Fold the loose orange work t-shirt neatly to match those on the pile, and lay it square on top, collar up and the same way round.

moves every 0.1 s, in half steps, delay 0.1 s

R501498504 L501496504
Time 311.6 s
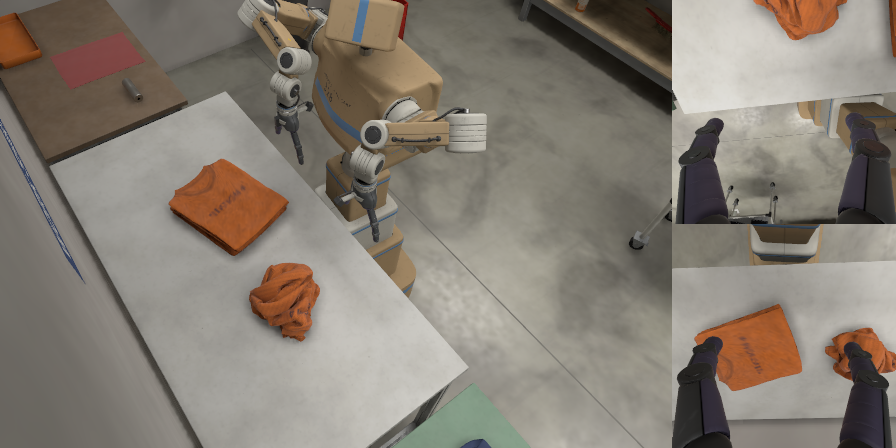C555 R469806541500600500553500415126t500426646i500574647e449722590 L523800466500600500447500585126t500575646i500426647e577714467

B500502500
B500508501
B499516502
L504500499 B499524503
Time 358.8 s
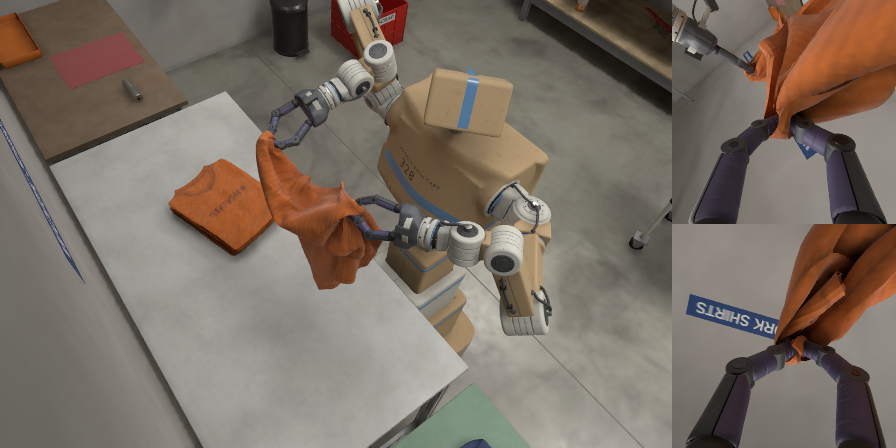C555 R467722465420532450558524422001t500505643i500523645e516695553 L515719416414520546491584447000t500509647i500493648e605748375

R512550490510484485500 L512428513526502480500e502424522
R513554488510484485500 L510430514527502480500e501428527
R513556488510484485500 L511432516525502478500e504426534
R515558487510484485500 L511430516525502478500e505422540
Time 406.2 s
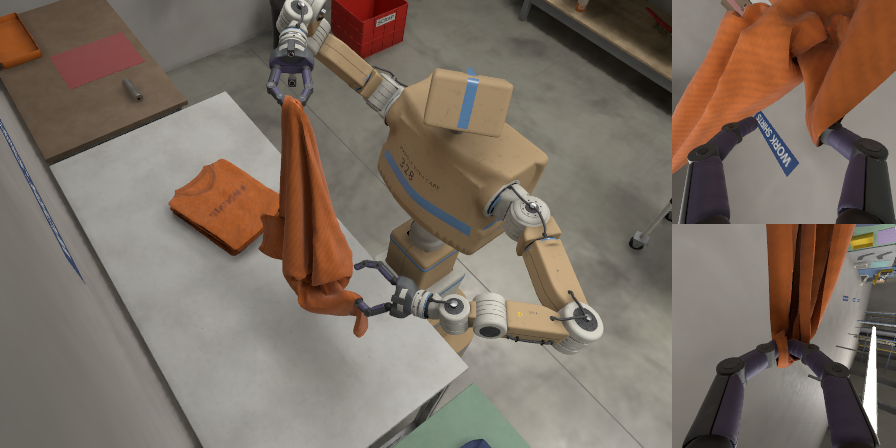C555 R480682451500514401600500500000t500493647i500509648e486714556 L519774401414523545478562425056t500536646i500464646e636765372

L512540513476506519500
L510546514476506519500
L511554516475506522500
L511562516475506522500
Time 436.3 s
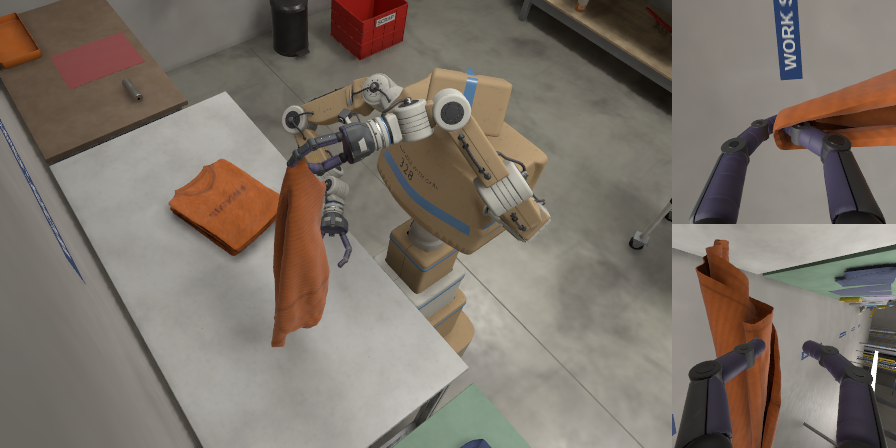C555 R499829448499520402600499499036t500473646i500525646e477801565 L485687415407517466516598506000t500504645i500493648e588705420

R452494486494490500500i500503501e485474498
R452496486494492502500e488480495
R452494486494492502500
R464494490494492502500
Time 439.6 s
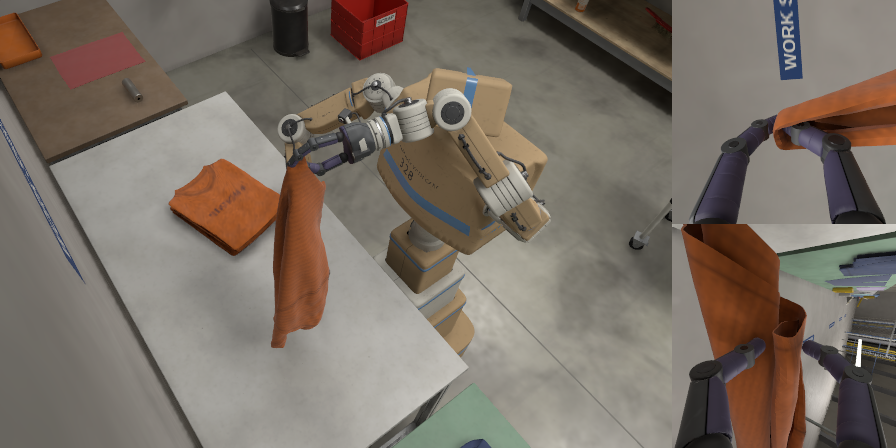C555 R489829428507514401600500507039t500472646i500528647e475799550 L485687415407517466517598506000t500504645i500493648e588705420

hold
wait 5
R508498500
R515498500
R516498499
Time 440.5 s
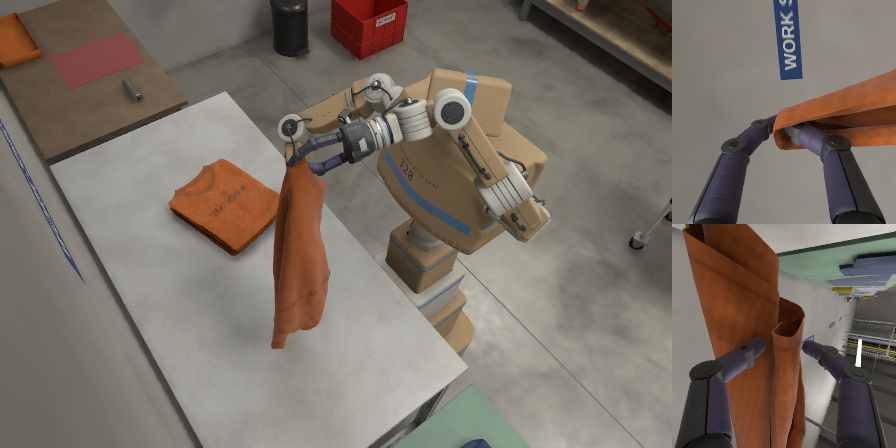C555 R490830428507514401600500507039t500472646i500528647e476800549 L485687415407517466517598506000t500504645i500493648e588705420

R515496500
R515498500
R515498500
R516498499
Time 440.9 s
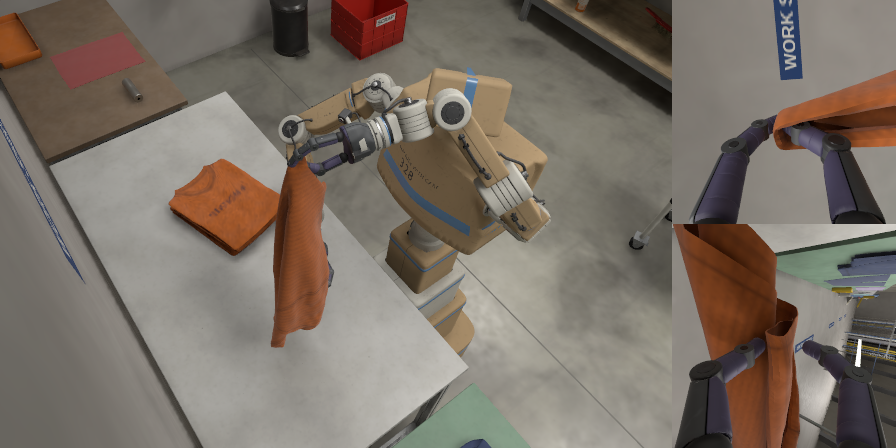C555 R492830428507514401600500507039t500472646i500528647e476800549 L485687415407517466517598506000t500504645i500493648e588705420

R515498500
hold
R504498501
hold
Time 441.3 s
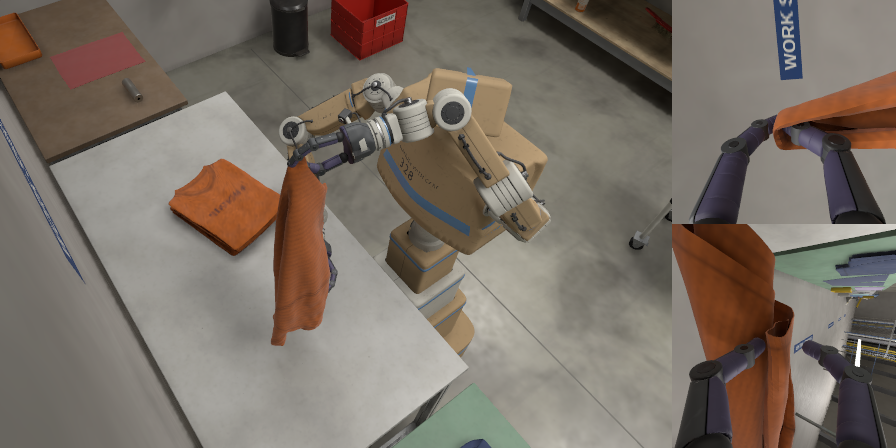C555 R494830428507514401600500507039t500472646i500528647e476801549 L485687415407517466517598506000t500504645i500493648e588705420

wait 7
R500494508t500495500i500505500
R499492519
R501492531
R502492537500502500500t500498500e494490529
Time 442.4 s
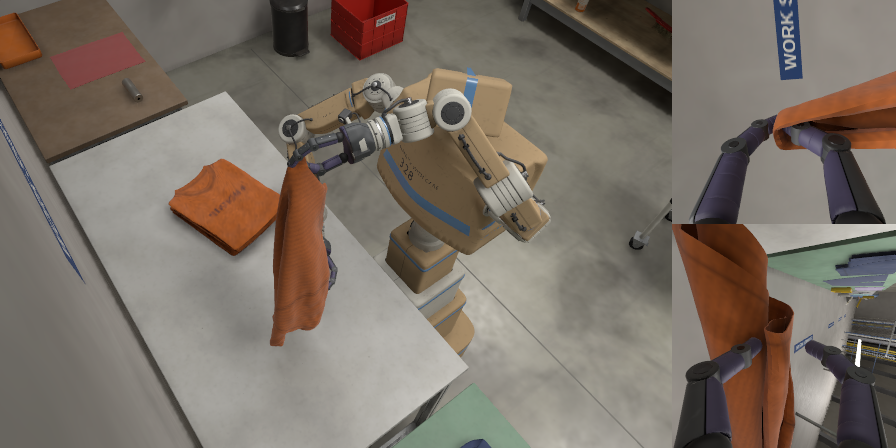C555 R494829433507514401600500507048t500467646i500532647e476800553 L485687415407517466517598506000t500504645i500493648e588705420

R505494532500510500500i500501500e500500521
R506496521498522501500
R511498516498528501500
R512496513500532500500
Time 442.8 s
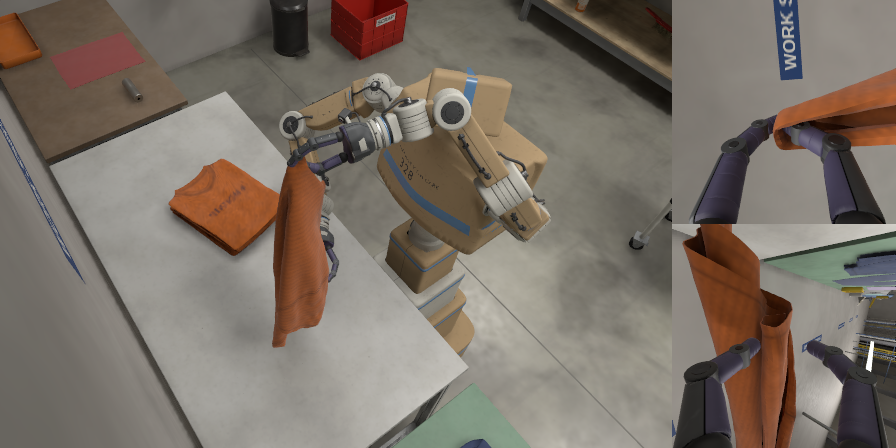C555 R494828437494514401600500494049t500466646i500533647e477803556 L485687415407517466517598506000t500504645i500493648e588705420

R512498511500532500500
R510498512498534501500
R512498511498534501500
R513498511500532500500
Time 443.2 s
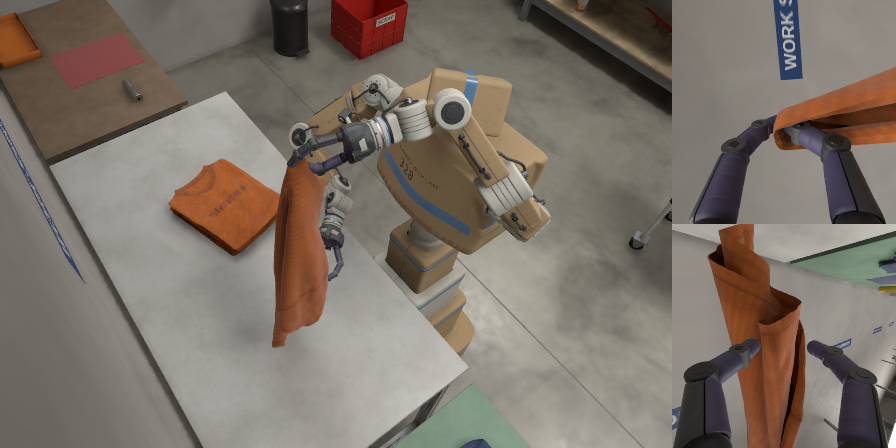C555 R495829440469514406595500468050t500466646i500533647e486814553 L485687415408517466517598506000t500504645i500493648e588705420

R510500507501528502500
R508500506501522502500
hold
R502498501498506501500
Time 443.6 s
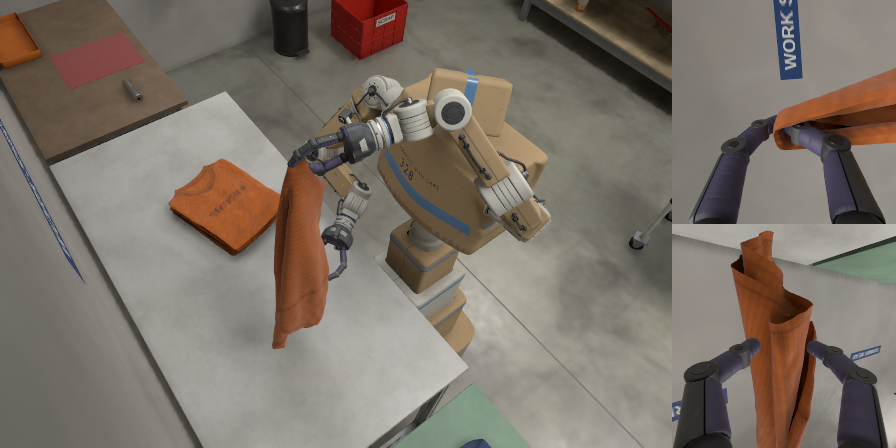C555 R496829441458514411590500457050t500466646i500533647e495822549 L485687415407517466517598506000t500504645i500493648e588705420

hold
hold
hold
R502496501
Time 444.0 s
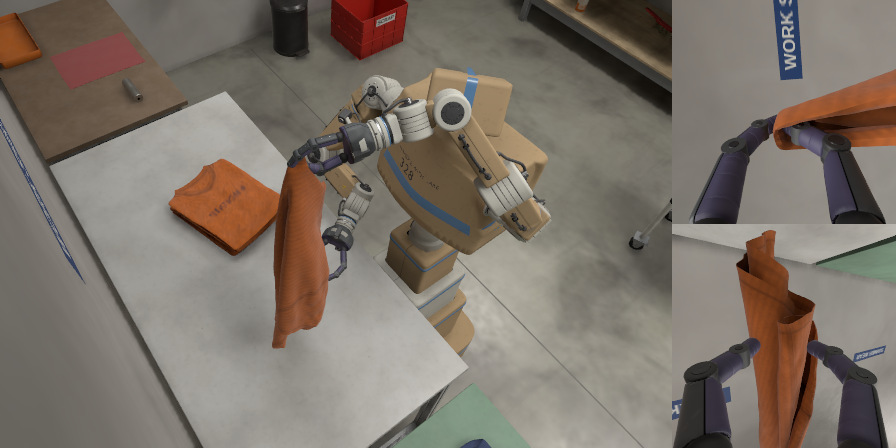C555 R496829441457514411590500456050t500466646i500533647e496823548 L485687415407517466517598506000t500504645i500493648e588705420

hold
hold
hold
hold
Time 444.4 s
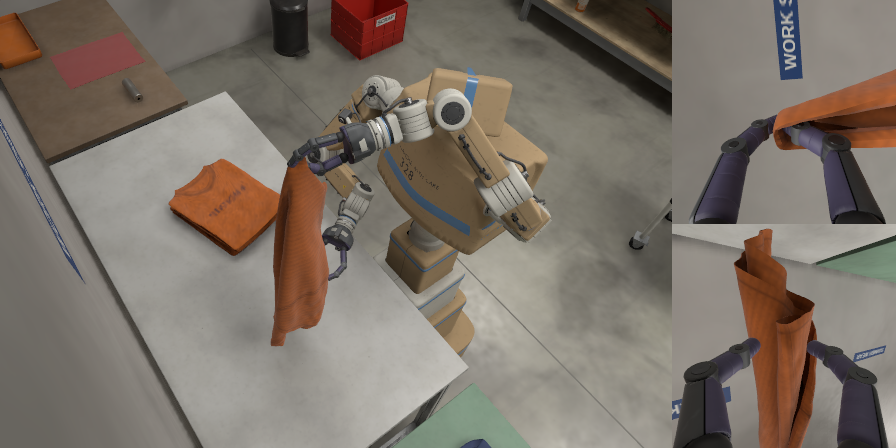C555 R496829441457514411590500456050t500466646i500533647e496823548 L485687415407517466517598506000t500504645i500493648e588705420

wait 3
R500498494t500503500i500498500e490490493
R496498487t500504499i500495499e488488487
R492498479t500511497i500484496
R490498474t500505499i500494499
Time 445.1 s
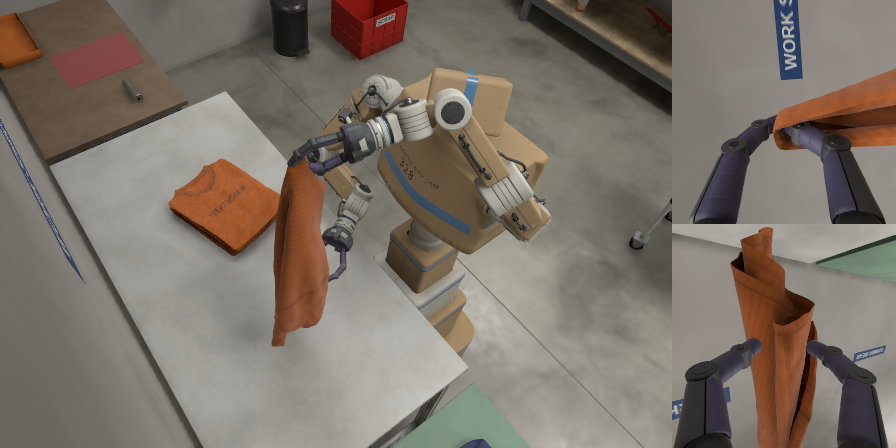C555 R495829439457514411590500456043t500470646i500529646e495821546 L485687415407517466516598506000t500504645i500493648e588705419

R490496472t500498501i500503501
R492498471
R490498472
R490498472
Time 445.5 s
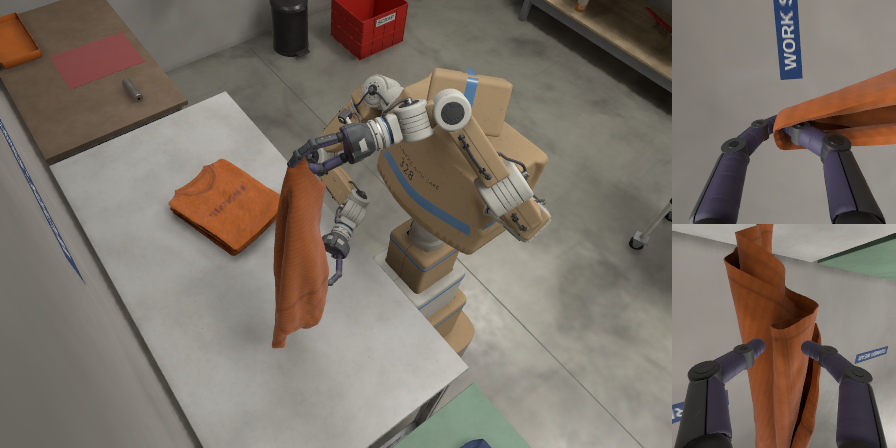C555 R492829433456513411590500456041t500470646i500528646e494820542 L485687415408517466517598506000t500504645i500493648e588705419

R492498477
R496498485
R498496494
hold
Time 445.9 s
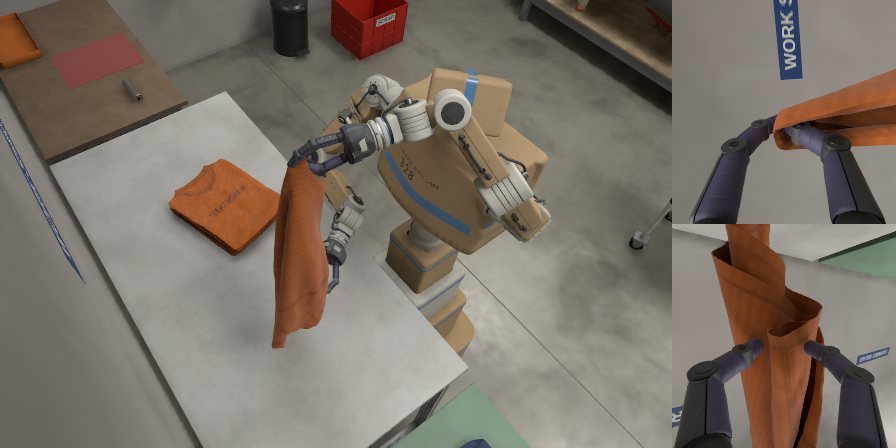C555 R490829428456514411590500456043t500470646i500529646e494819539 L485687415407517466517598506000t500504645i500493648e588705419

R502496501
hold
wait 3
R505498505t500505500i500496500
R506496507
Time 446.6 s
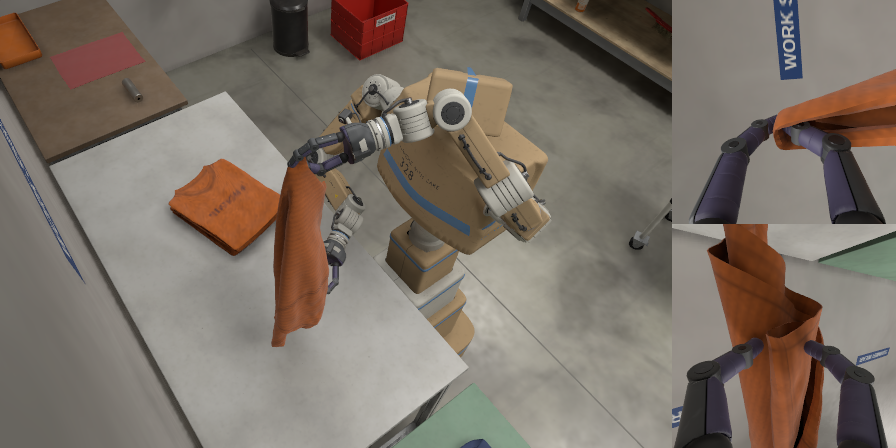C555 R490829428456514411590500456043t500470646i500529646e494819539 L485687415407517466516598506000t500504645i500493648e588705419

Rt500505500i500496500
Rt500505500i500496500
R502498501t500505500i500496500
Rt500505500i500496500
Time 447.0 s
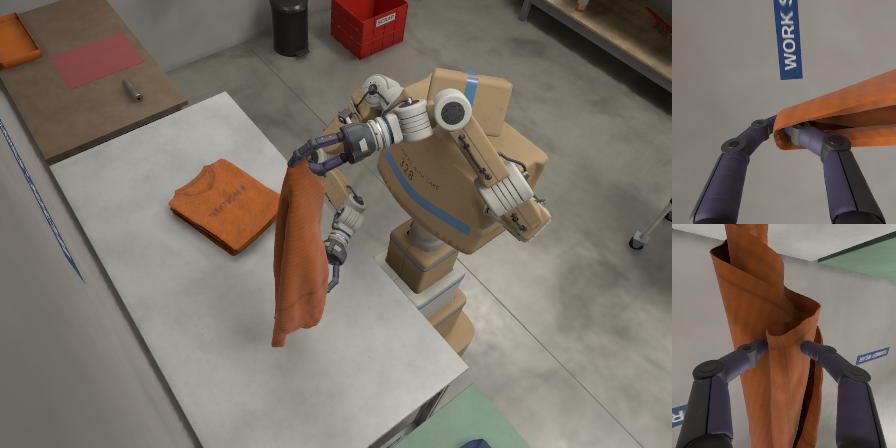C555 R491829429457514411590500456030t500477646i500524646e494819540 L485687415407517466516598506000t500504645i500493648e588705419

Rt500505500i500496500
Rt500505500i500496500
Rt500505500i500496500
Rt500505500i500496500
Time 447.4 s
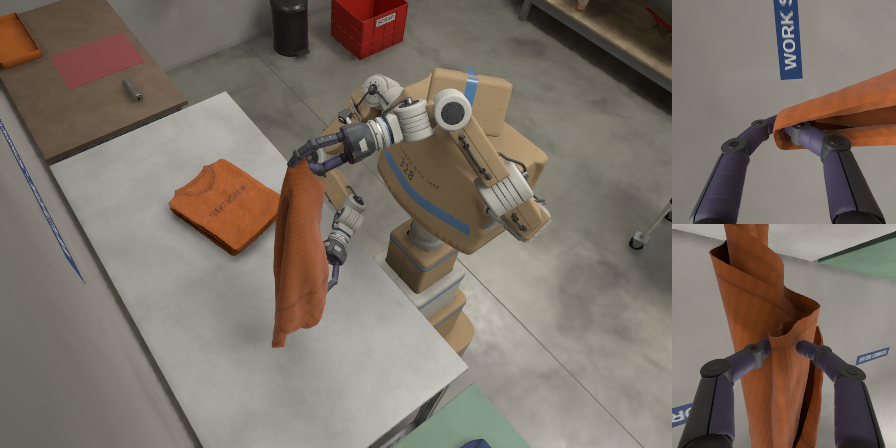C555 R491829429457514411590500456019t500484646i500520646e494819540 L485687415407517466517598506000t500504645i500493648e588705419

Rt500505500i500496500
Rt500505500i500496500
Rt500505500i500496500
Rt500505500i500496500
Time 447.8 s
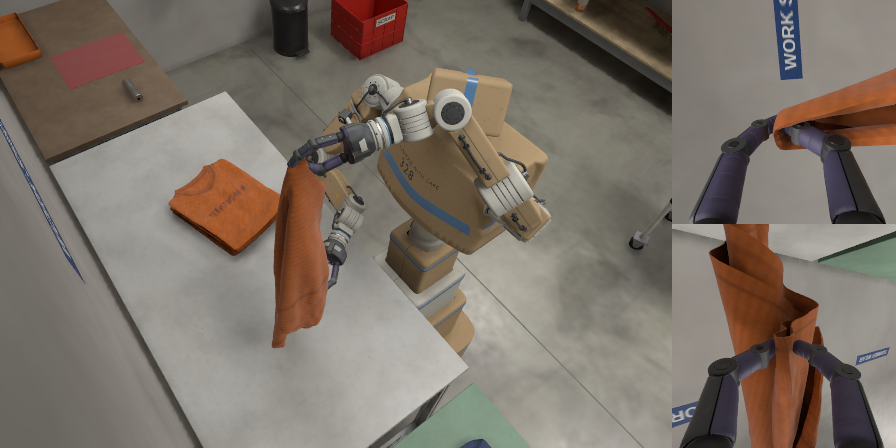C555 R491829429457514411590500456009t500490646i500515646e494819540 L485687415407517466516598506000t500504645i500493648e588705419

Rt500505500i500496500
Rt500505500i500496500
Rt500505500i500496500
Rt500505500i500495500
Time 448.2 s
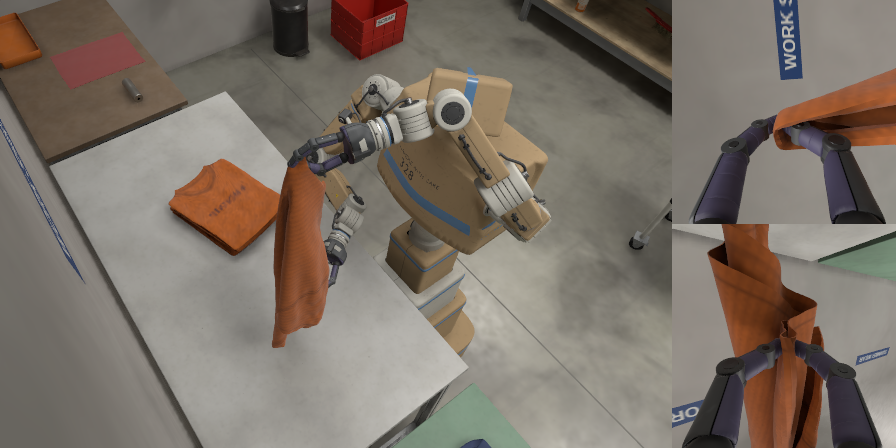C555 R491829429457514411590500456001t500495647i500512647e494819540 L485687415407517466516598506000t500504645i500493648e588705419

Ri500494499
Rt500503499i500497499
Rt500517491i500477489
Rt500528482i500461475
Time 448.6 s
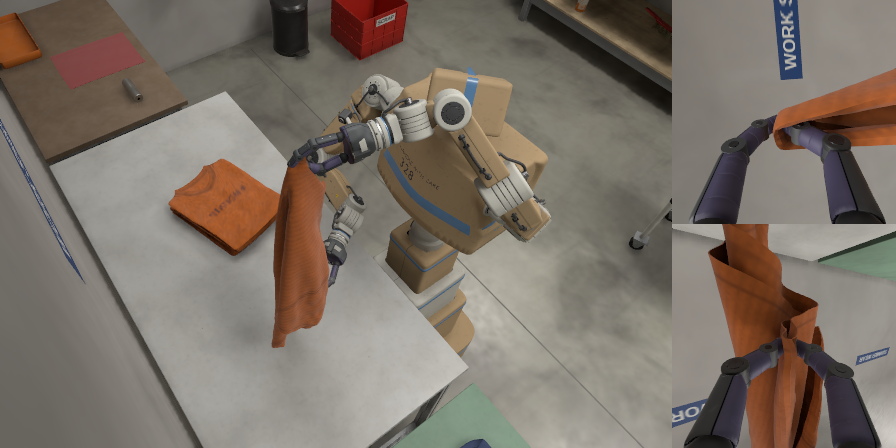C555 R491829429457514411590500456000t500497647i500512648e494819540 L485687415407517466516598506000t500504645i500493648e588705419

Rt500535474i500452463
Rt500534475
Ri500453465
hold
R500496500500500500500i500456468
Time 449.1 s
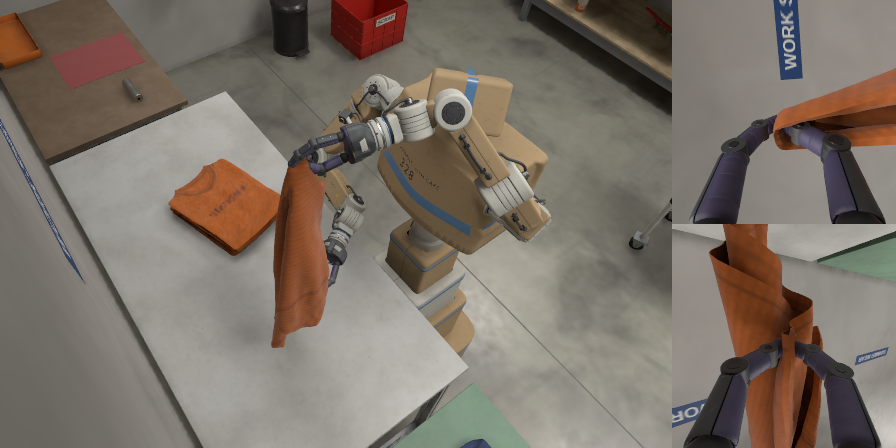C555 R491829429457514411590500456000t500496647i500509645e494819539 L485687415407517466516598506000t500504645i500493648e588705419

Rt500535474
hold
hold
hold
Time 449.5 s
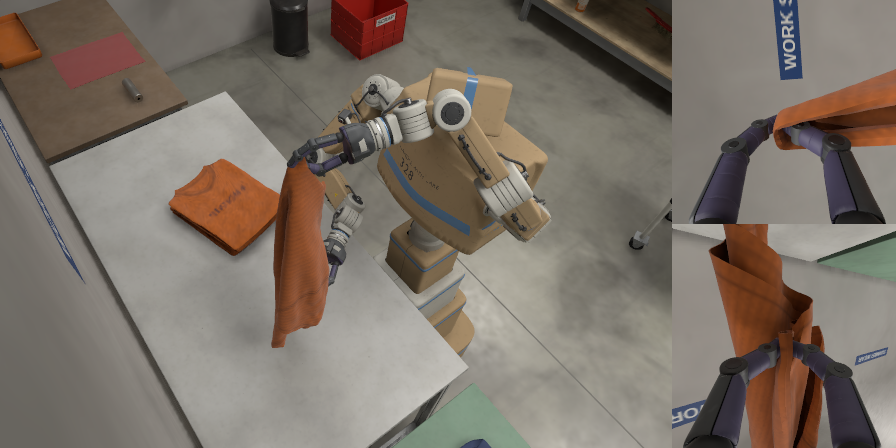C555 R491829429457514411590500457000t500495648i500508645e493819540 L485687415407518466517598506000t500504645i500493648e588705419

hold
R502498501
hold
hold
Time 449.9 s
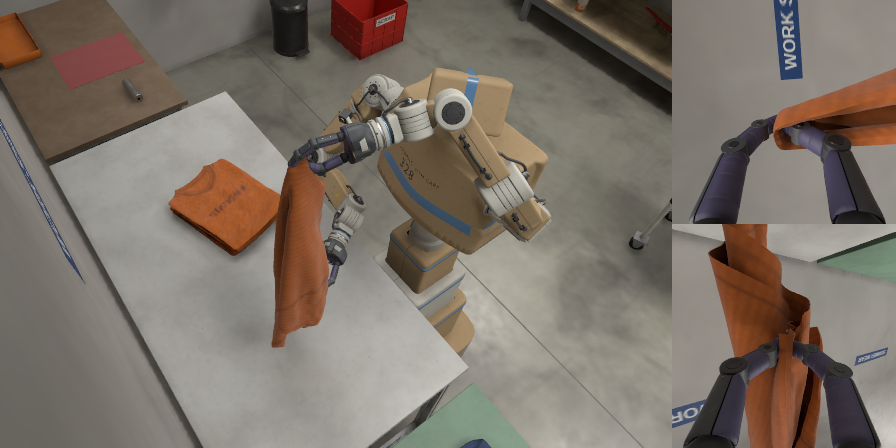C555 R491829429457514411590500456000t500494648i500507645e494819540 L485687415407517466517598506000t500504645i500493648e588705419

hold
hold
Ri500459470
hold
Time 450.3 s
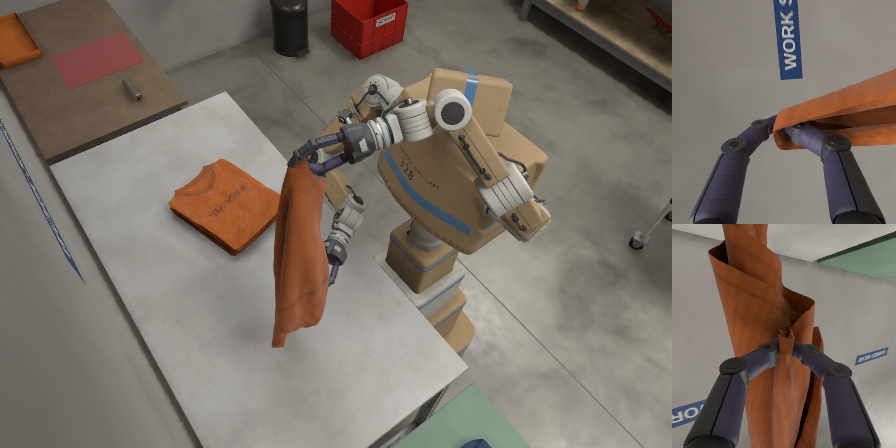C555 R491829429457514411590500456000t500495648i500507644e494819540 L485687415407517466516598506000t500504645i500493648e588705419

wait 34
Ri500459469
hold
hold
hold
hold
hold
hold
hold
R495494512503500503500 L508498498
R487488527508498506500 L512500492
R479480541515496508500 L519504486
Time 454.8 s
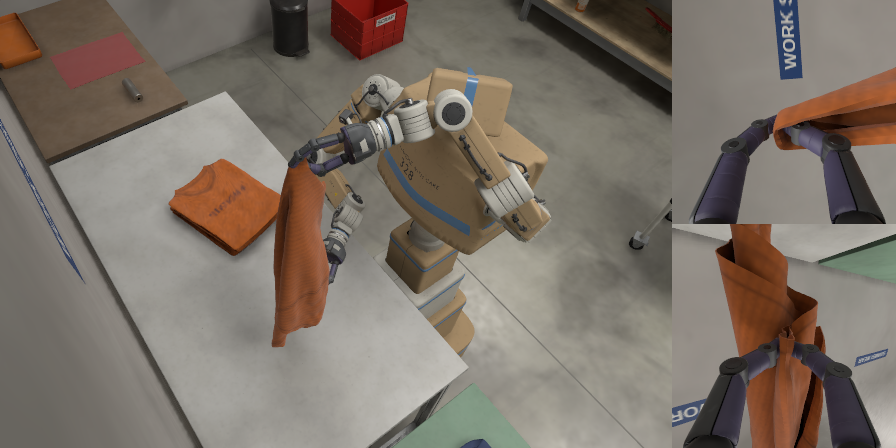C555 R489828431457515411590503457000t500495648i500507644e492818542 L486687414407517466516598506000t500504645i500493648e589705418

R471476550518494512500 L522506483
R467472553520494513500e446450551 L524508481
R467472553520496513500e448444550 L524508481
R469470552520496513500 L524506481
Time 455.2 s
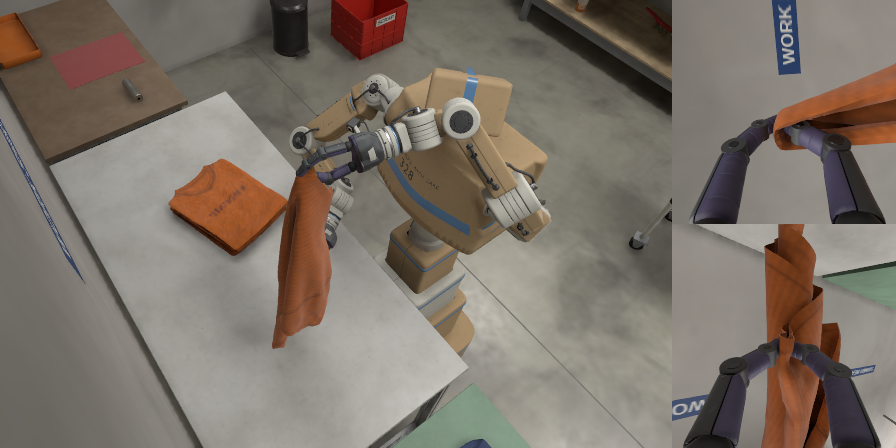C555 R481823444458525413591519462000t500495648i500507644e481809553 L491690410407517466516599505000t500504645i500493648e592707412

R469466551520494513500 L526506480e520506474
R470464548520492513500 L526508480e520506476
R471462550523494514500 L526510480e523504477
R472460549523494514500 L526510480e525502478
